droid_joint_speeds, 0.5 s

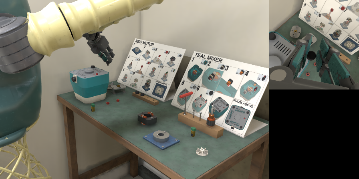R joints 111 16 68 126 50 68 102, 633 162 1037, 65 26 -72, 38 -93 1, 21. Torso joints 681. Camera -146 -1010 1383, 59 73 -35, 78 -63 0

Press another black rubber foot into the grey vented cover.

[-0.07, -0.07, -0.04, 0.00, -0.10, 0.04, 0.09, 0.89, 0.001]
